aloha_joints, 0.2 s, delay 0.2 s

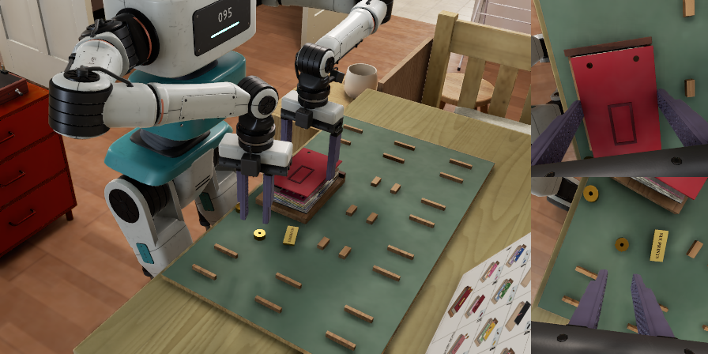R joints 107 54 -113 124 -87 77 140, 370 -217 106, 0 0 -100, 95 31 0, 34. L joints 88 18 -96 110 -93 85 2, 360 17 84, 0 0 -100, 100 -1 0, 104. Torso joints 378. Base. Camera 863 -970 844, -43 69 -58, 84 54 1
[1.544, 0.309, -1.672, 1.913, -1.632, 1.475, 0.032, 0.81, 1.862, 0.939, -1.970, 2.166, -1.518, 1.341, 2.443, 0.27, 0.378, 0.000, 0.000, 0.000]

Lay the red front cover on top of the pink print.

[1.530, 0.307, -1.686, 1.928, -1.651, 1.465, 0.044, 0.76, 1.862, 0.939, -1.970, 2.166, -1.518, 1.341, 2.443, 0.27, 0.378, 0.000, 0.000, 0.000]
